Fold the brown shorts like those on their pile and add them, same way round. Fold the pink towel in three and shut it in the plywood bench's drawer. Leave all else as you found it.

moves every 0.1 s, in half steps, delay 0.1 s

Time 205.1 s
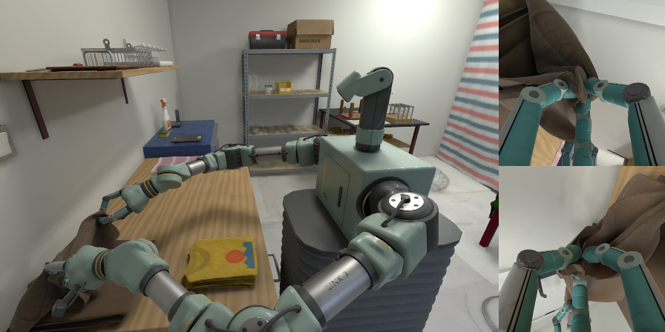C523 R388608409418542462555577467003t500490644i506505643m489503643e487585483 L393608357411537525455429445006t500513644i505493642m489496643e506593305

R532518503501502489500 L532516503499498488500
R530516502501502489500 L531516505500498491500
R528516503502502492500 L528516503500498491500
R526514502502500492500 L526514502500498491500
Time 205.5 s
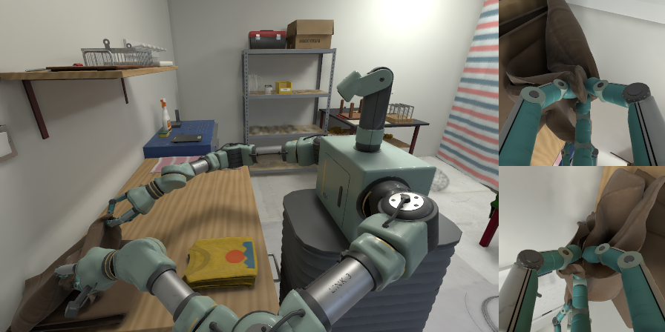C523 R393612410420547463559574467003t500490644i506505643m489503643e488585485 L398611357413543524452432445006t500513644i505493642m489496643e508593303

R523514503502500492500 L523514503500500491500
R523514503502500492500 L523514503500500491500
R521512504501500494500 L521512504499500493500
R515508501 L514508503
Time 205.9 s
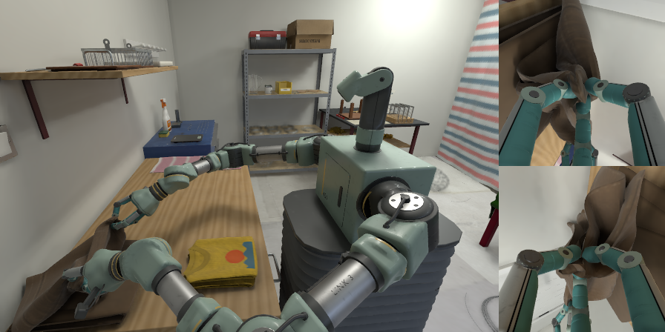C523 R396614410422550463562572467003t500490644i506505643m489503643e488585486 L401614358415547524449435444006t500513644i505493642m489496643e508593302

hold
L506500501
L504498500
hold
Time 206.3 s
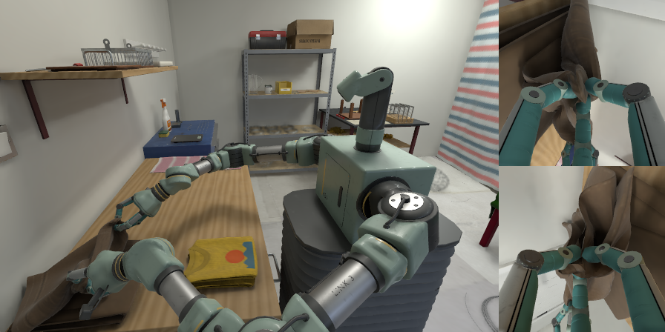C523 R397615410423552463563571467003t500490644i506505643m489503643e488586487 L403615358415548523448435445006t500513644i505493642m489496643e509594302

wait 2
L502496501
R500496500 L500496500
hold
L500496500
hold
